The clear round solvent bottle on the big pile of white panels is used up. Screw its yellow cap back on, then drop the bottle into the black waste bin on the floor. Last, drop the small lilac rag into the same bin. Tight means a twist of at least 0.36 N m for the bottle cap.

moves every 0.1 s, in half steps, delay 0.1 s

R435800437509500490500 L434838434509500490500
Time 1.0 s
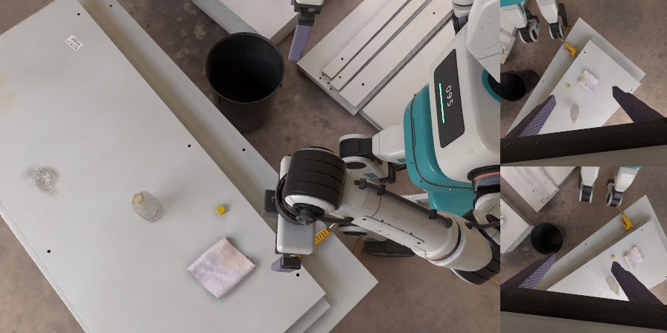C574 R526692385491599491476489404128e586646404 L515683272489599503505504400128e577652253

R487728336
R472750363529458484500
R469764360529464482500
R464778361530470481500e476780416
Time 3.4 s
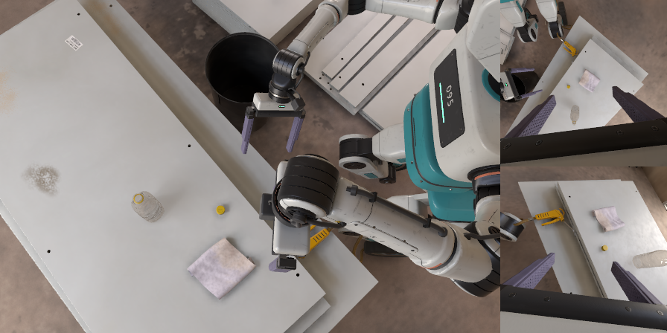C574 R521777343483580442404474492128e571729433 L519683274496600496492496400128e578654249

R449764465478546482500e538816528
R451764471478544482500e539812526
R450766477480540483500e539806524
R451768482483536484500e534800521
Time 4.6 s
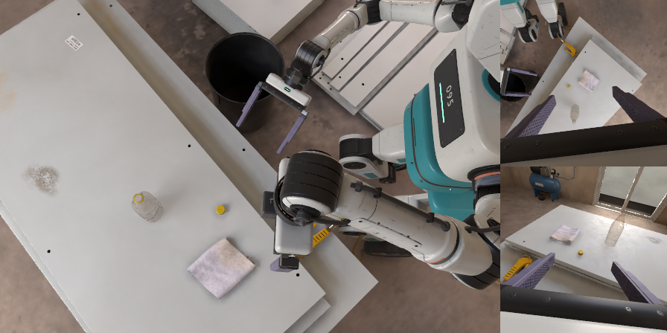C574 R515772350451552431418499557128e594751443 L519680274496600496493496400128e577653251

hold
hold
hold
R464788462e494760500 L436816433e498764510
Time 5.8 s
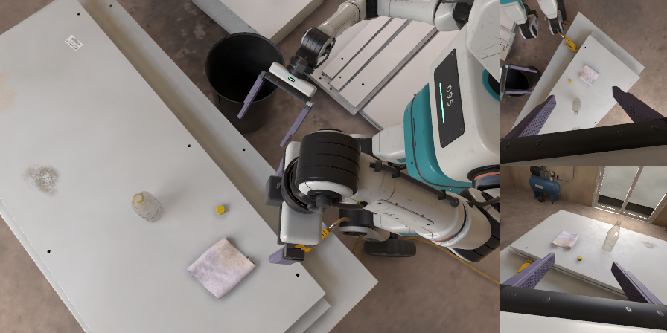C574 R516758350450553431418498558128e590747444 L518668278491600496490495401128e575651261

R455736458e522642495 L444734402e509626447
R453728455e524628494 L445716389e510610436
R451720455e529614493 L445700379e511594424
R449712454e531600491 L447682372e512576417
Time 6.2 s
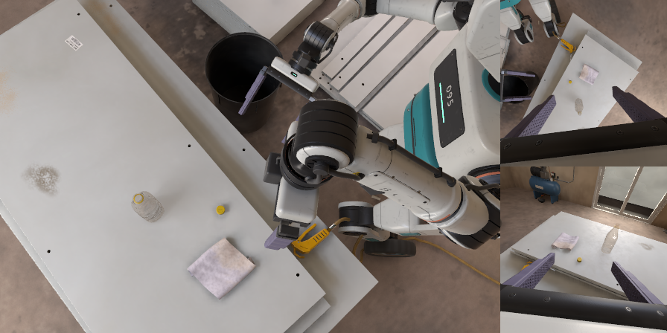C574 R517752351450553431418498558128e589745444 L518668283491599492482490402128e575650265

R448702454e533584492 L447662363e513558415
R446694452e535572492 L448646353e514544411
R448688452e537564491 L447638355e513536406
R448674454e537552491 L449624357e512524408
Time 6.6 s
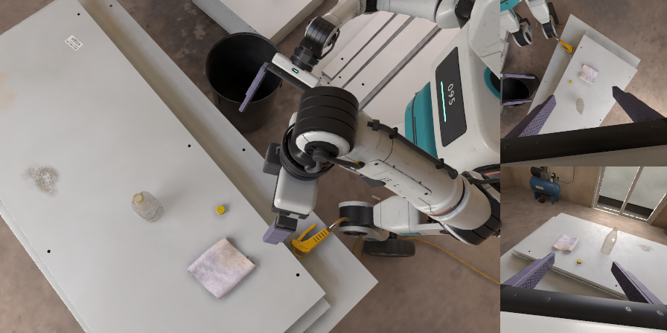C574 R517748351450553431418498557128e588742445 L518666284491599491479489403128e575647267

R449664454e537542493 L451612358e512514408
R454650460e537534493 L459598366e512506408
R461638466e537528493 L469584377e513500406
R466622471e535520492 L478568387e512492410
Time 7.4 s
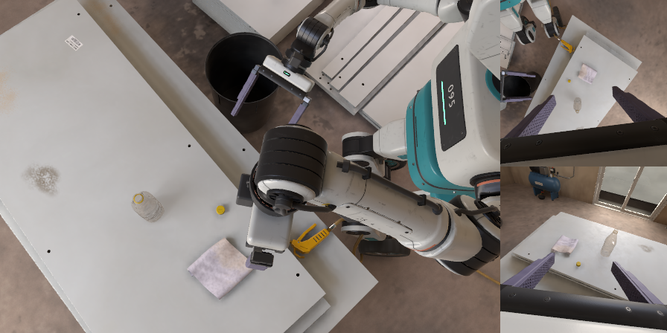C574 R511743346453557433418499557128e589731444 L510661274495600496483495402128e575636264

L510546445
L509552455
hold
hold
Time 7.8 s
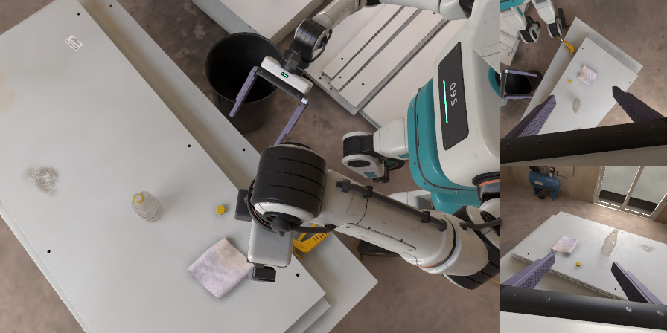C574 R511745345453558433418499557128e590729444 L510660270497600499487498401128e576632261

hold
hold
L503560478
L498562483498496493500
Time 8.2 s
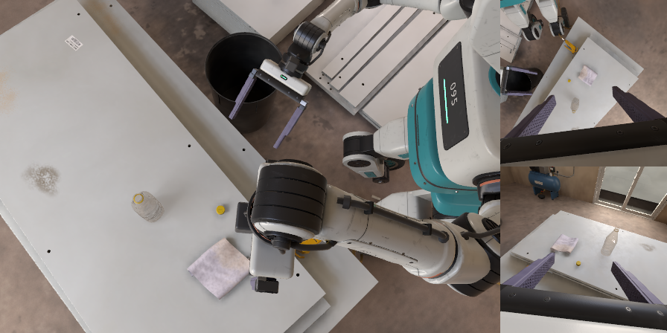C574 R510747345453557433418499557128e591729444 L511660268497600501491500400128e576632259

L493568488493496494500
L486574490491498496500
L475578492490500500500
L462578495490500506500e491526461
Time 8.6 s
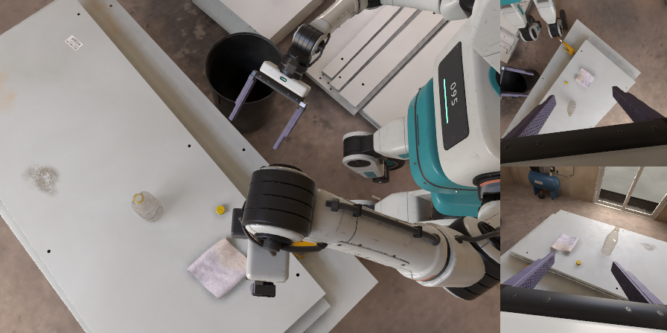C574 R510749345453557433418499557128e591730444 L510664266499600497493497400128e575633258

L455580497490500508500e488530466
L451582496487500509500e486528472
L448584495485500511500e483530475
R500540500 L443584496484502513500e482534475
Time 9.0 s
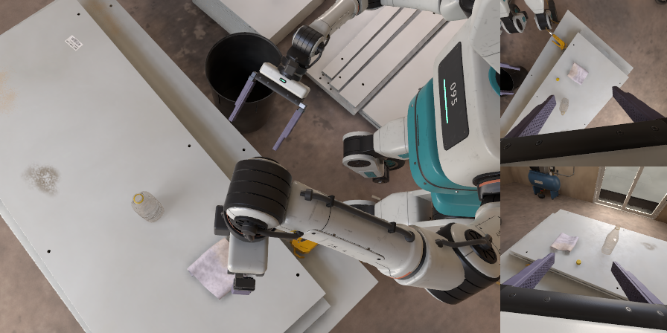C574 R510751345453557433418500557128e592731444 L502673265494599488494487401128e572637257

L441586498484504515500e479538476
L437586503484506517500e478540480
L432584508483508518500e477542484
L429582511485510521500e477546484
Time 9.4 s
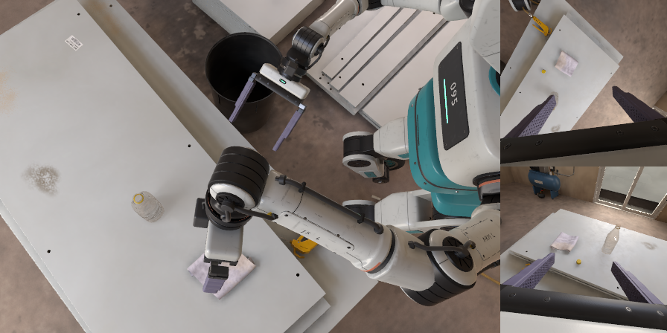C574 R510752345453557433418500557128e592731444 L489685265483596476493475404128e568643255

L427580519485512525500e477550484
L425578527487514528500e477554486
L422572538488518530500e476556488
L422566549492522533500e476558488
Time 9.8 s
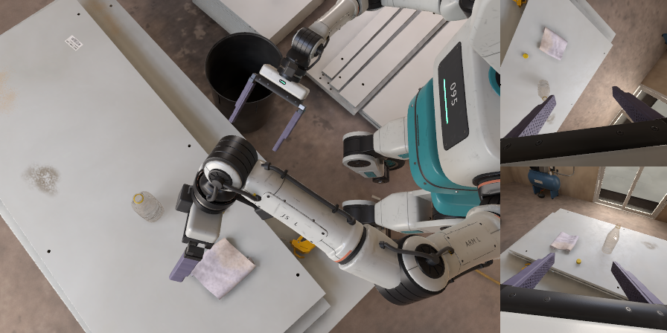C574 R510752345453557433418500557128e592731444 L473697270463587469490463408128e563652255

L425560562494524533500e480560491
L428552575497528536500e480564491
L433542588501532539500e482568489
L439530596502534542500e489568487
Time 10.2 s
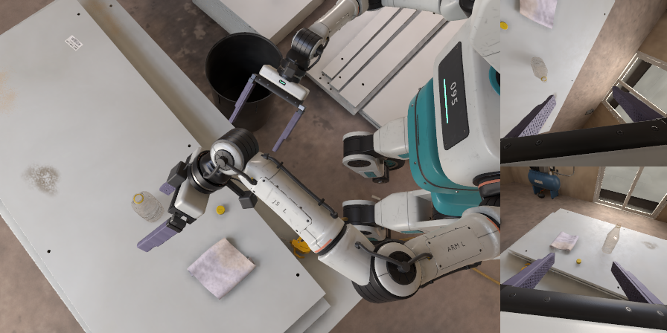C574 R510753345453557433418500557128e592731444 L459704282440575473484456412128e558663254

L447516604505538545500e491570485
L457496609505546547500e494572482
L467474601502552550500e503578470
L478452581495554554500e509568463
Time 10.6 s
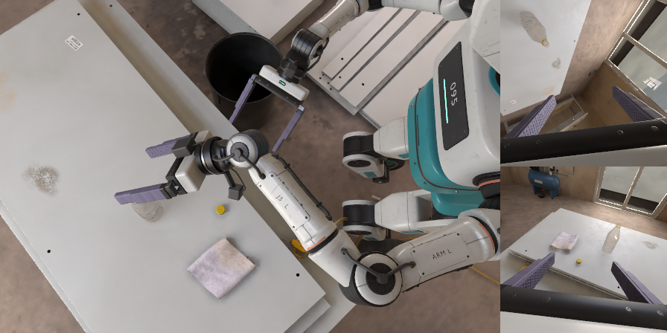C574 R510754345453557433418500557128e593732444 L447703307412548501472450418128e556677252

Re504506499 L487438550484552556500e520556453
L496430517471548557500e528548447
L505428489461544558500e530536444
L515430473452538562500e535526443
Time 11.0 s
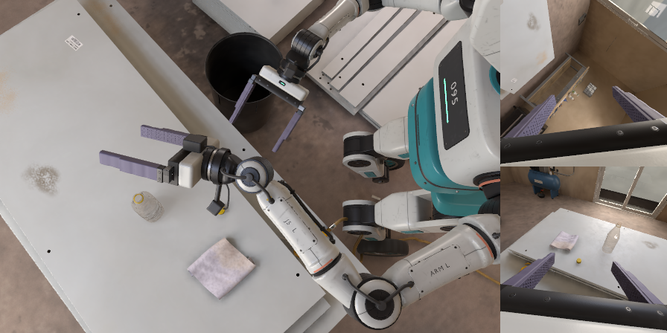C574 R510754345453557433418500557128e593732443 L445687316406513531470427439128e560688243

L525436467444534567500e536524447
L540444473438532569500e537522451
L555472493436530567500
L560498523442528560500
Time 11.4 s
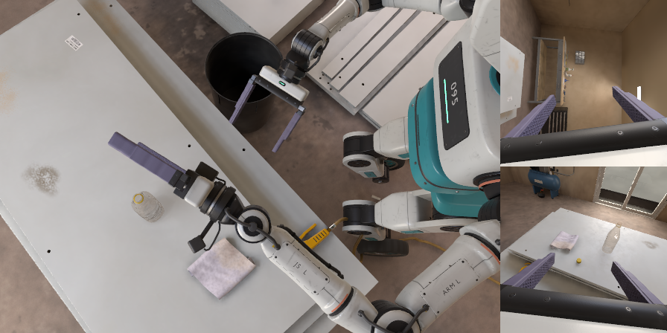C574 R510755345453557433418500557128e593732443 L452673311417488555503401483128e568691231

L557524545451526548500e509542496
L549542553458522535500e502546507
L542556556463518526500e500540510
L538562553464516522500e497538514
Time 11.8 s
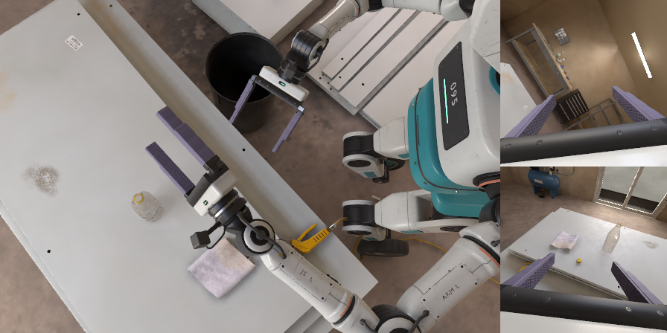C574 R510755345453557433418500557128e593732443 L464677320433487573535408515128e571697229

L534566547466514520500e501544515
L529570542467512517500e500542516
L524572535468510515500e501538515
L518574525466506514500e503536513
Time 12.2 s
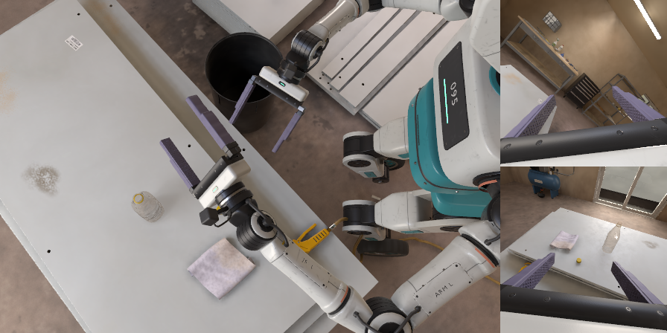C574 R510755345453557433418500557128e593732443 L471691330442498581550420534128e570705232

L512578517466504514500e502536515
L506576510466502512500e504536516
L501576502468500511500e505534514
L498574493469496509500e507532512
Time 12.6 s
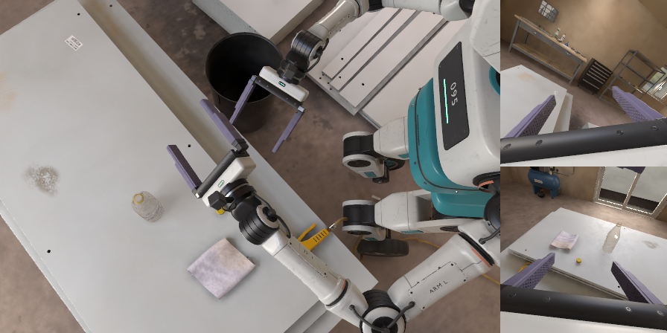C574 R510755345453557433418500557128e593732443 L473707333443514581558436551128e571713235

L493572486469494509500e507532512
L488566481469492507500e507530512
L485564476472490505500e509530513
L484558471474488506500e510528511
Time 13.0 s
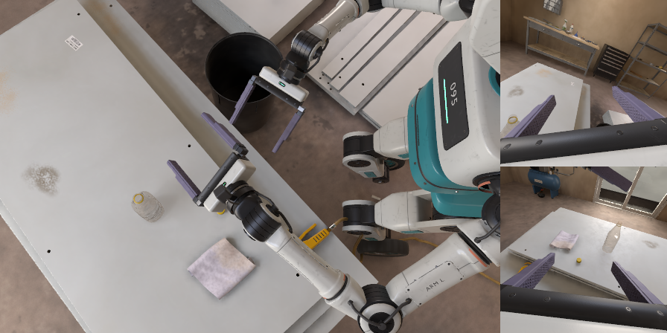C574 R510755345453557433418500557128e593732443 L471722330439528574558453566128e572719237

L484556465474488506500e510526509
L482550463476486506500e510524509
L481546460476486504500e512524511
L483542459478486505500e510522511
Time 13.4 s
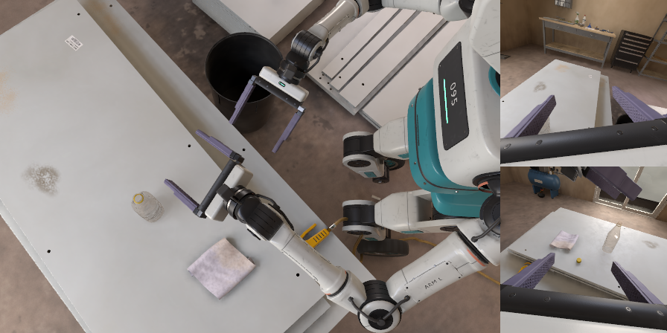C574 R510755345453557433418500557128e593732443 L468733322430538561553470579128e575725239

L484536457480484505500e510522509
L486532457483484504500e510520509
L486528457483486502500e508518508
L488524458485486502500e508516508
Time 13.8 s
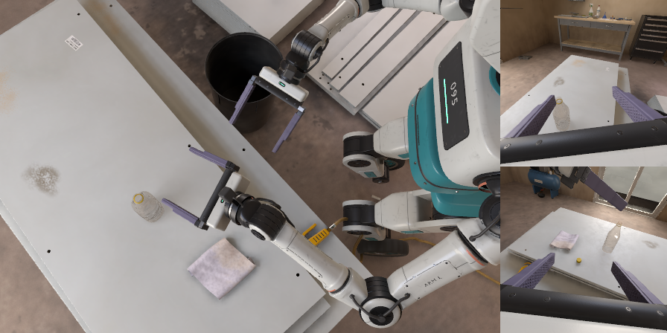C574 R510755345453557433418500557128e593732443 L464740313423544547545484588128e577729241

L489524462487486503500e509516506
L490518465487488503500e507512506
L494516468489488501500e507512506
L495512472491490502500e507510504
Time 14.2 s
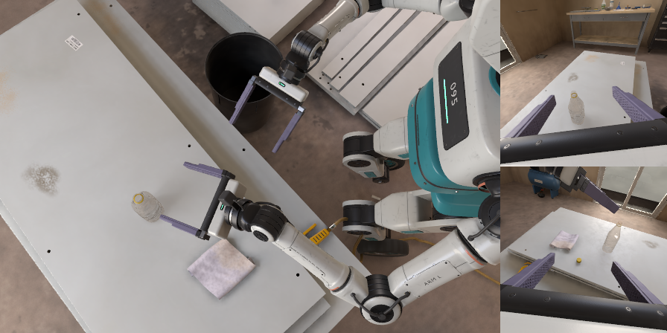C574 R510755345453557433418500557128e593732443 L462744305419546535536494593128e579733243

L496510476493492502500e505508503
L497508481493494502500e505508503
L498506485496494501500
L499504489
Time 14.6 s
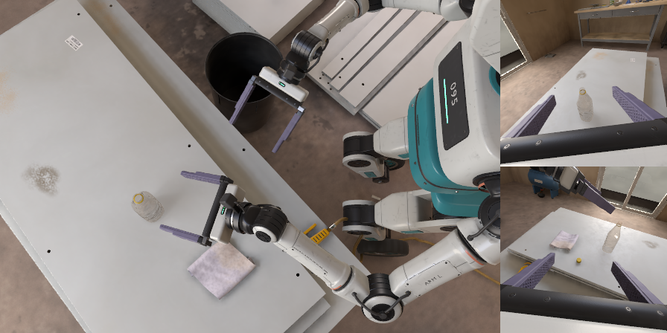C574 R510755345453557433418500557128e593732443 L461746300416547528531499595128e580734243

L499502496498498500500
hold
hold
R500500500500500500487 L489514503500500500460
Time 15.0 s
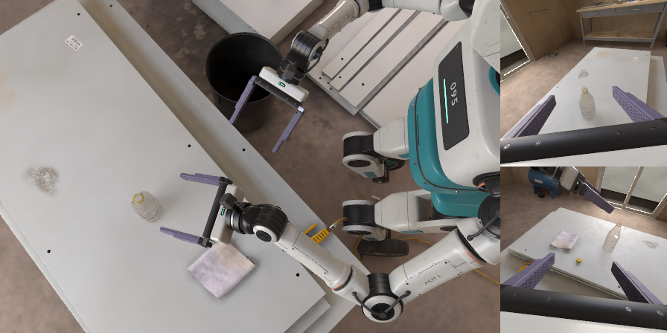C574 R510755345453557433418500557128e593732443 L461747299416547526529500596128e580735244

L478530507500500500460
L464548512500500500460
L453558513500500500460
L447556516500500502470
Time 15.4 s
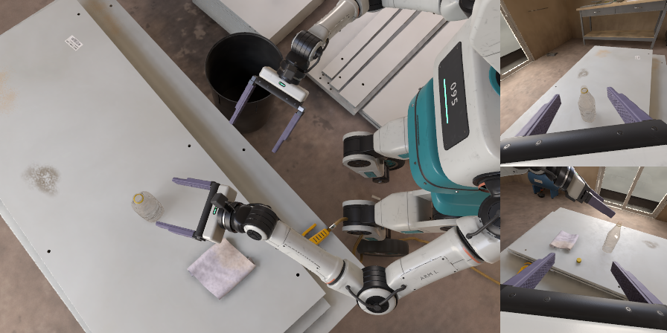C574 R510755345453557433418500557116e593732443 L455754301416547526530500596094e578735247

L444548517
L455536516500500500500
L467522508
L483510504
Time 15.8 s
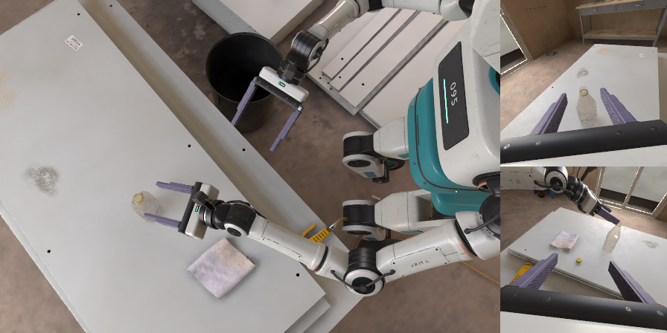C574 R510755345453557433418500557115e593732443 L444763304416547526530500595075e572734257

hold
hold
hold
L485510502
L469522507500498500500
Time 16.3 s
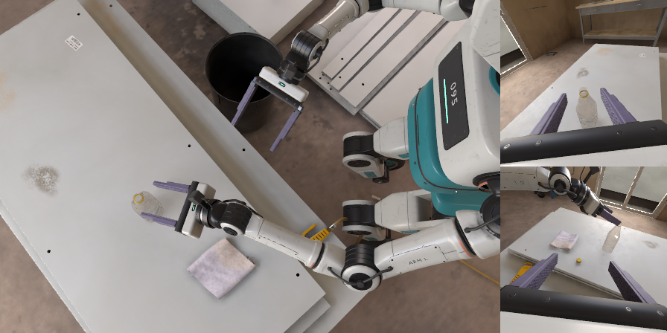C574 R510755345453557433418500557115e593732443 L443764304416547526530500595075e570733259

L460526513
L457526514
L460522513
L469518509
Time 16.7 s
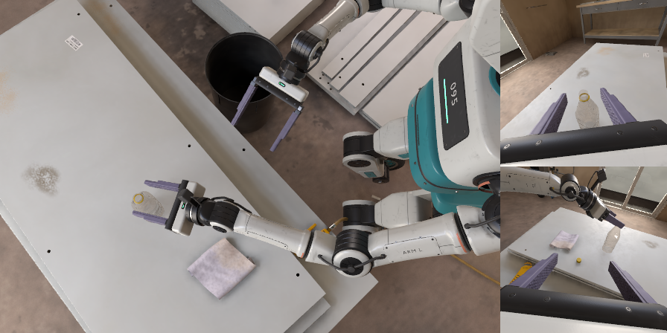C574 R510755345453557433418500557115e593732443 L435769306415547526529500596075e564727269

L483508504
hold
hold
L500502500500498500460
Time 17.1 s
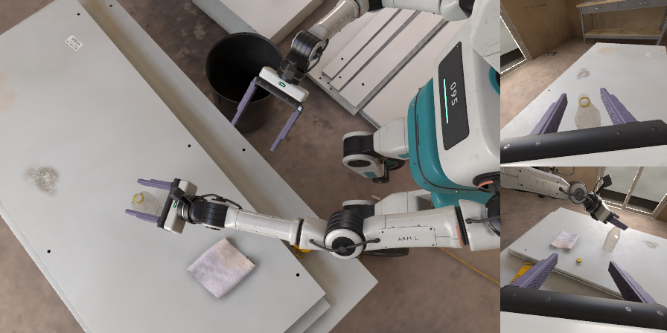C574 R510755345453557433418500557115e593732443 L431772308415547526529500596075e559721276

L500502500500500500460
L500500500500500500460
hold
L500502498500500500460
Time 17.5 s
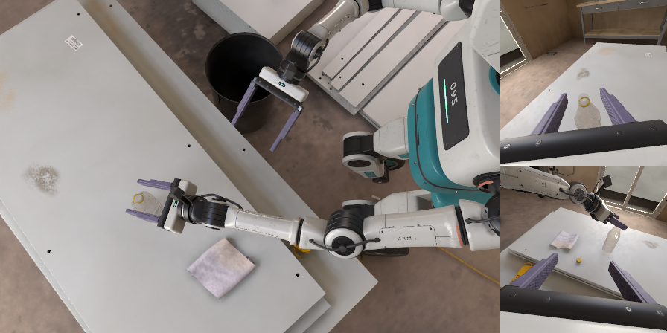C574 R510755345453557433418500557115e593732443 L431772308415547525529500596063e559721277

L500502498500500500460
hold
hold
hold
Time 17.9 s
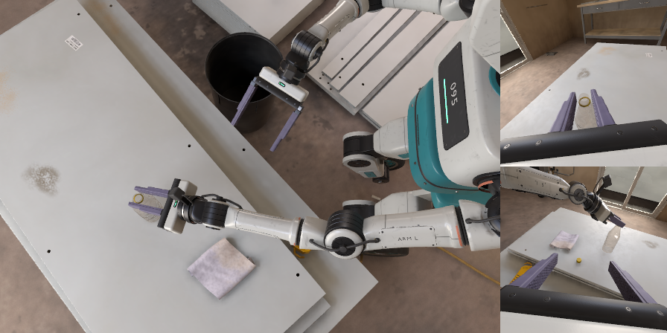C574 R510755345453557433418500557115e593732443 L431772307415547525529500596023e559721276

hold
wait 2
L504480501
L508458500
L517436498
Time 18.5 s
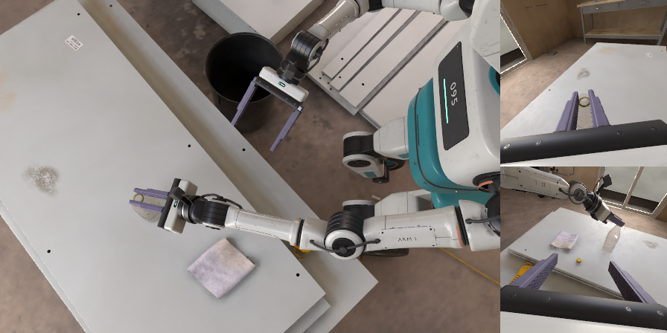C574 R510755345453557433418500557115e593732443 L431770308415547525529500596022e560722275

L531426501500502500500
L556430514500510500500
L582442528500520498500
L599456539500526498500
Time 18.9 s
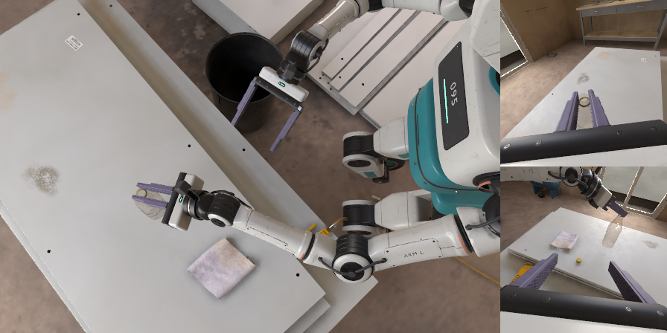C574 R510755345453557433418500557115e593732443 L438756308416547527531501595022e565726262

L608466545500528498500
L612472546500530498500
L614476547500530498500
L616482547500530498500e537498443
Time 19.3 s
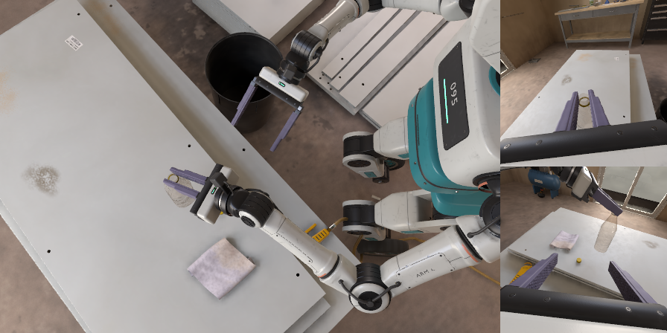C574 R510755345453557433418500557115e593732443 L461747317423548542548501588022e574730247

L614486547502528499500e535496449
L608492545502528500500e535498457
L601496542502526500500e531498465
L577498531502520500500
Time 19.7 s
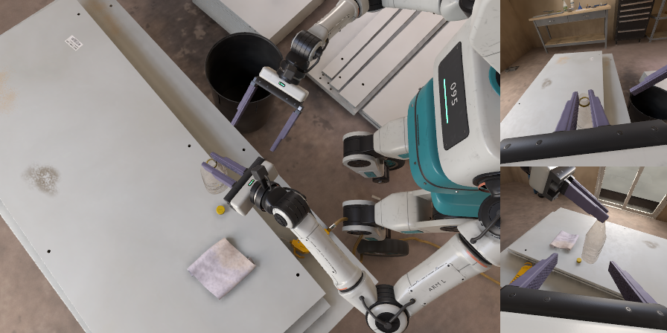C574 R510755345453557433418500557115e593732443 L485744326432547556564500577022e582730236

L550500521500514500500
L526500513
hold
hold
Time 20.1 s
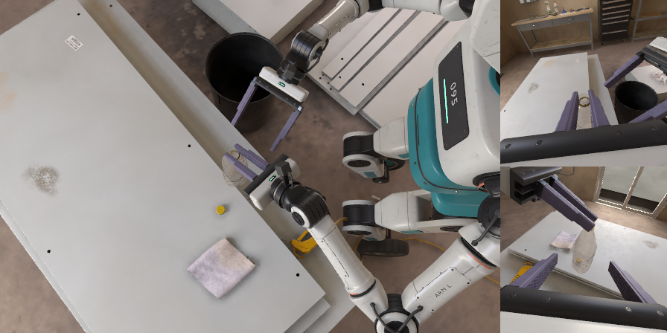C574 R510755345453557433418500557115e593732443 L497743331438547563572501570022e586730232

hold
R493510488 L500500500
R482522475
R473534460
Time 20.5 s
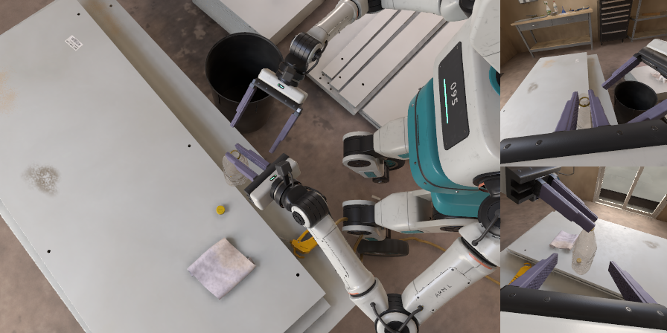C574 R509757343453557433418500557115e593733442 L497743331438547563572500570022e585730232

R466540453
R466542453
R468540455
R469538457
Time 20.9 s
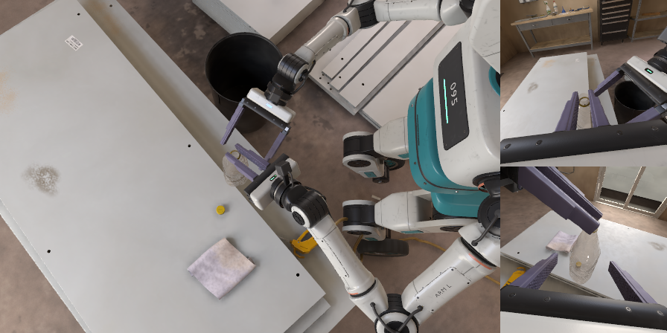C574 R502765334453557433418500557115e588736432 L497743331438547563572500570022e586730232

R471536460
R476528465
R483520475
R491512487
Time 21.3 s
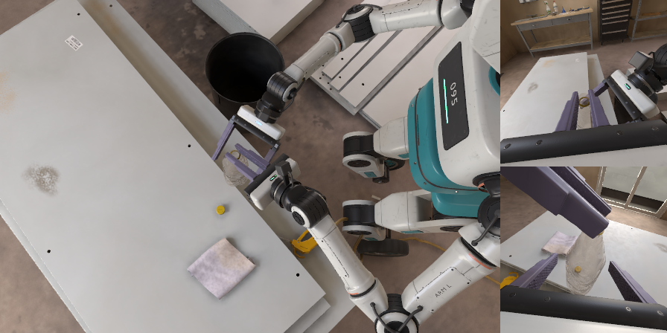C574 R496772325453557433418500557115e584737422 L497743331438547563572500570022e586730232

hold
hold
R500500500500500500460
R500500500500500500460
R500500500500500500460
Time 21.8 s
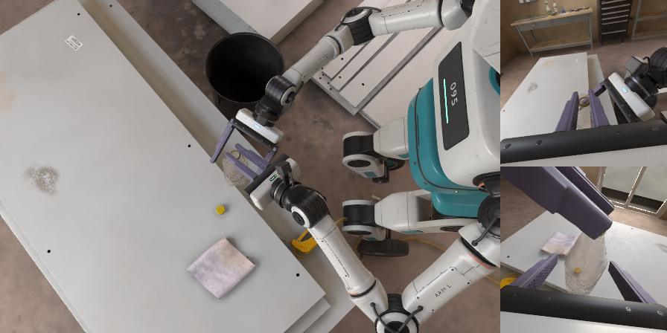C574 R496773324453557433418500557115e583737420 L497743331438547563572500570022e586730232

R500500500500500500460
R500500500500500500460
R500500500500500500460
R500500500500500500460
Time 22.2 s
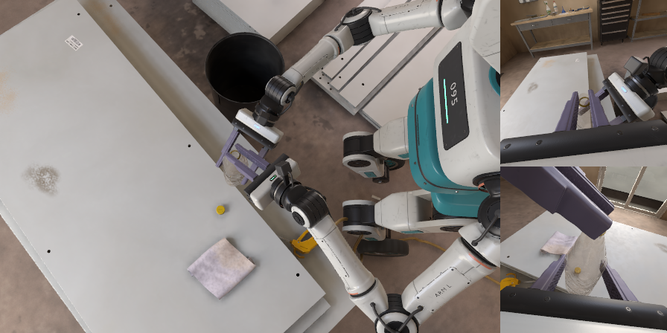C574 R496773324453557433418500557075e583737420 L497743331439547563572500570022e586730232

R500500500500500500490
R502500500500500500490
R502500500500500500490
R500500500500500500490
hold
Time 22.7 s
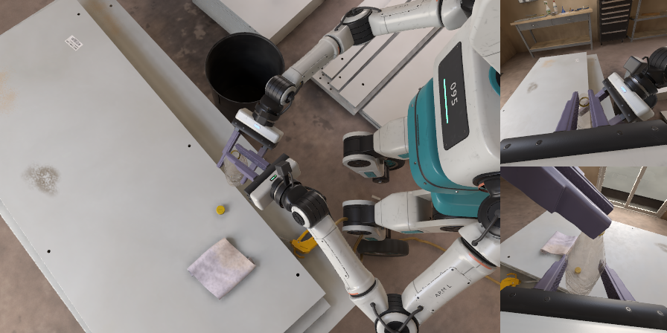C574 R496773324453557433418500557069e583737420 L497743331439547563572500569021e586730232

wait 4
L500500500502500500539
hold
L500500500500500500500
hold
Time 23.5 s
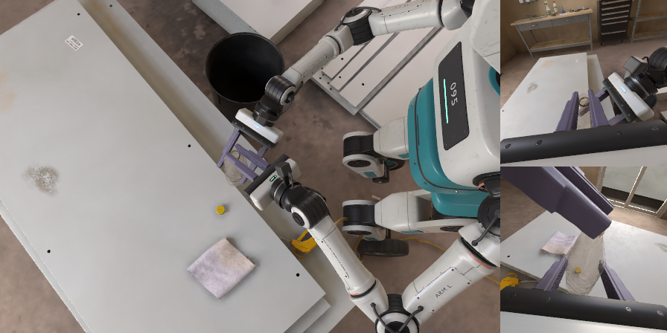C574 R496774324453558433418500557068e583737420 L497743331439547564572500569029e586730232

hold
hold
L508494494
L519482480
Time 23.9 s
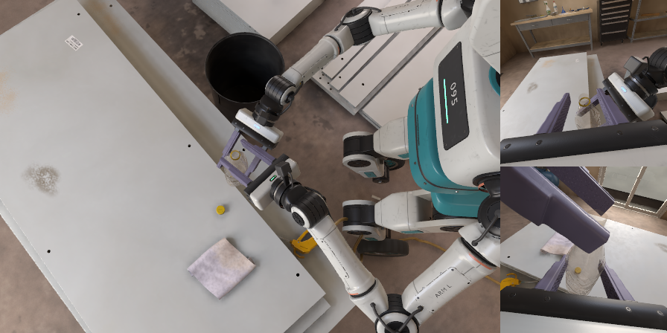C574 R496773324453557433418500557067e583737420 L498743331439547564572500569060e586730232

L529486460499498498500
L533504440496494493500
L520542435491490487500
L499588444487488484500
